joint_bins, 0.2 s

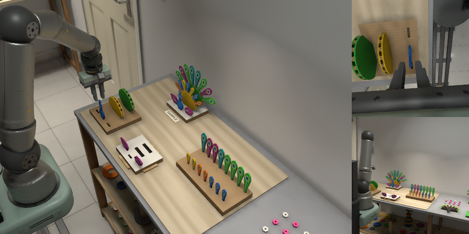R joints -14 13 20 120 -6 48 -53, 389 212 139, 0 0 -100, -100 1 0, 18. Torso joints 463. Camera 12 -855 971, 43 62 -65, 82 -58 0

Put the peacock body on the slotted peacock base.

127 132 127 130 126 122 130 43 128
